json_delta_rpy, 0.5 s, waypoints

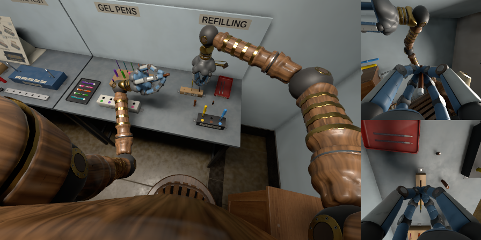R 733 30 116, 0 0 -100, -71 71 0, 0, tips 0 -9 179, 9 0 180, 0 11 179, -10 0 180. L 560 203 291, 1 -89 47, 64 36 68, 6, tips 0 13 178, 13 0 178, 0 -13 179, -13 0 178. Camera 102 15 771, 47 10 -88, 22 -98 0

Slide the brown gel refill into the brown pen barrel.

{"right": {"position": {"x": -28.9, "y": 1.8, "z": 97.3}, "rotation": {"roll": 10.5, "pitch": 0.9, "yaw": -1.9}, "thumb": {"thumb_x": 0.0, "thumb_y": 6.8, "thumb_z": -4.0}, "index": {"index_x": -12.8, "index_y": 0.0, "index_z": -7.1}, "middle": {"middle_x": 0.0, "middle_y": -11.2, "middle_z": -6.2}, "ring": {"ring_x": 12.9, "ring_y": 0.0, "ring_z": -7.1}}, "left": {"position": {"x": -0.2, "y": 0.4, "z": 0.0}, "grip": 0.00, "thumb": {"thumb_x": -1.0, "thumb_y": -7.2, "thumb_z": -3.9}, "index": {"index_x": -9.8, "index_y": 0.4, "index_z": -5.7}, "middle": {"middle_x": -0.9, "middle_y": 10.3, "middle_z": -5.4}, "ring": {"ring_x": 11.8, "ring_y": 0.2, "ring_z": -6.8}}}
